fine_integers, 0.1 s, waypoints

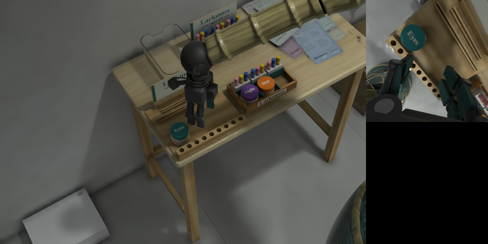R 661 225 107, 0 0 -100, 72 -69 0, 62. Camera -190 521 1324, 56 -16 -81, -35 -93 -6
66062,22523,10745,28897,12282,-61,6161

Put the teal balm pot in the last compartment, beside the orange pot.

65620,24925,10589,28961,12198,-80,6161
